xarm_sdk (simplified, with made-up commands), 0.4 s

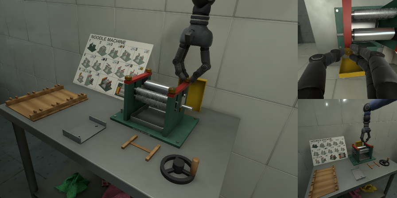R 716 -630 1000, -1 0 -100, 57 82 0, 11, tips 0 -17 176, 15 16 178, -15 17 178. Camera 60 -482 1193, 91 -1 -42, 3 -100 8
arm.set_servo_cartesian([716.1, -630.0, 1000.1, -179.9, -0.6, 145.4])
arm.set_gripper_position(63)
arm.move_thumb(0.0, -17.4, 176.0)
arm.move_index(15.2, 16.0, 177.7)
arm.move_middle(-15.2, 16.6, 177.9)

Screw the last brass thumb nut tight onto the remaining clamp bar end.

arm.set_servo_cartesian([716.4, -629.6, 1000.4, -179.9, -0.2, 115.9])
arm.set_gripper_position(0)
arm.move_thumb(0.0, -0.5, 168.7)
arm.move_index(15.2, 1.6, 171.9)
arm.move_middle(-15.2, 1.4, 171.5)
